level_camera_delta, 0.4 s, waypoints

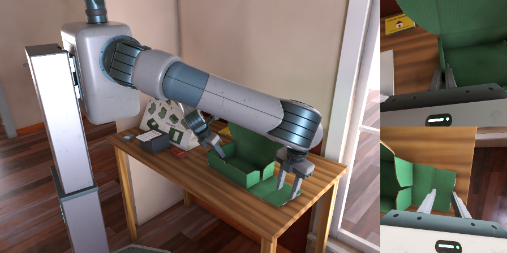R 334 698 936, -6 98 17, 58 18 -79, 50. L 115 696 1232, 45 83 33, 59 0 -81, 9. Base. Camera 729, -2 41 91, 100 4 0

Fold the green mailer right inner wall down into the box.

R531496456487500491500 L500500500501500500497 B500500500
